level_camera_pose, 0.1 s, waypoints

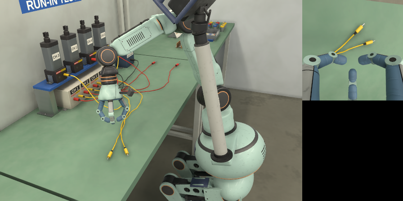R -158 544 829, 6 94 -33, -81 -15 -56, 28, tips 0 -22 132, 19 11 133, -19 11 133. Base. Camera 631, -1 48 88, 100 3 0
R460636457506594467419485444028t500500500i500500500m500500500 B500500500

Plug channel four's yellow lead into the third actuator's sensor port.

R470646445514591461435478427028i500500501
